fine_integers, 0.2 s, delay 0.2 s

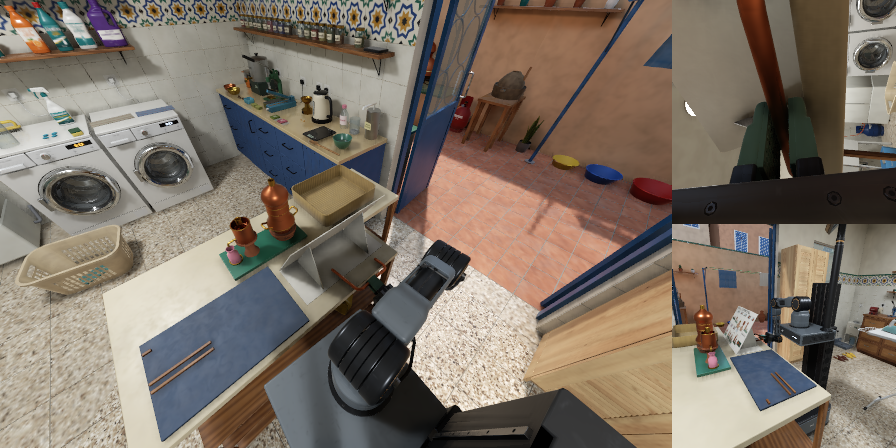R 276 -266 830, 96 7 26, 26 2 -97, 11. Base. Camera 4 117 1613, 55 -42 -72, -61 -80 0
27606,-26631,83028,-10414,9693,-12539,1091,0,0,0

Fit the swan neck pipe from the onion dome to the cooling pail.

26391,-26921,90001,-11342,10119,-11433,0,0,0,1
